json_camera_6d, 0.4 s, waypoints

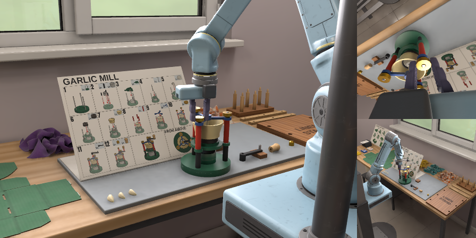R 70 -9 1098, -1 96 28, -95 8 -31, 27. Base. Camera 1252, 1 -96 -29
{"arm": {"position": [0.070, -0.009, 1.098], "rotation": [0.316, 0.272, -0.909, -0.949, 0.078, -0.307], "gripper": 0.027}, "base": [0.000, 0.000, 0.000]}

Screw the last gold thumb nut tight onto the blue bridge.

{"arm": {"position": [0.070, -0.005, 1.089], "rotation": [-0.378, 0.254, -0.890, -0.926, -0.123, 0.358], "gripper": 0.018}, "base": [0.000, 0.000, 0.000]}
